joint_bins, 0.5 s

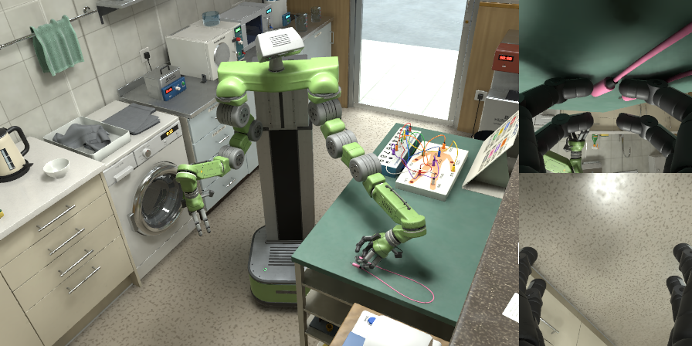R joints 26 -36 94 57 112 159 57, 396 -342 818, -2 3 -100, 87 48 0, 126, tips 18 -74 147, 18 74 147, -18 74 147, -18 -74 147. L joints 29 55 18 11 93 -140 -155, 599 316 815, -5 -72 -69, 100 -8 0, 21, tips 19 19 130, 18 -19 130, -18 -19 131, -18 19 131. Torso joints 581. Base. Camera 1860 191 2111, -81 -14 -57, -10 99 -9

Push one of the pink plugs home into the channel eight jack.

128 127 132 125 130 126 130 255 128 128 128 128 128 128 128 128 128 128 128 128 127 118 134 140 138 117 142 26 128 124 128 128 132 128 128 132 128 128 124 128 127 128 128 128
